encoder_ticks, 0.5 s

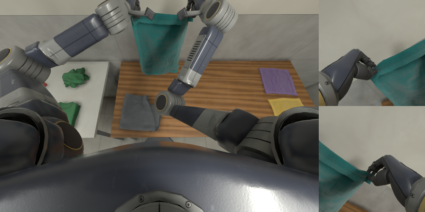R joints -42 55 51 99 -13 -65 -29, 651 -137 1353, 57 8 -82, 82 4 57, 1, tips 13 39 124, 26 53 125, 4 56 128, -13 50 123, -28 49 109. L joints 36 81 -80 98 20 -61 69, 650 97 1352, 57 -9 -82, -82 4 -57, 1, tips 18 -37 125, 23 -54 127, 5 -53 125, -13 -47 122, -27 -49 109. Torso joints 830. Base. Head 0 69. Camera 91 1 1665, 36 0 -93, 0 -100 0
1571,2673,2627,3176,1898,1310,1713,1,13,39,124,26,53,125,4,56,128,-13,50,123,-28,49,109,2455,2969,1134,3159,2272,1351,2836,1,18,-37,125,23,-54,127,5,-53,125,-13,-47,122,-27,-49,109,830,0,0,2048,2047,2831

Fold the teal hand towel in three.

1572,2673,2627,3176,1898,1309,1712,0,19,71,108,20,38,118,5,42,120,-13,48,122,-28,49,109,2455,2969,1134,3159,2272,1351,2835,0,19,-71,108,19,-31,117,4,-44,121,-13,-48,122,-28,-50,109,830,0,0,2048,2048,2830
